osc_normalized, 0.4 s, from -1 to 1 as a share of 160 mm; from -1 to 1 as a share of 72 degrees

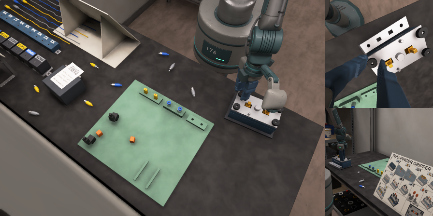R 408 212 92, 10 11 -99, 68 72 14, 30. Base. Camera 948 195 810, -41 -27 -87, -53 85 -1

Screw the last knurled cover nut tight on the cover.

[-0.071, 0.020, 0.000, -0.002, 0.000, 0.626, 0.34, 0.000, 0.000, 0.000]
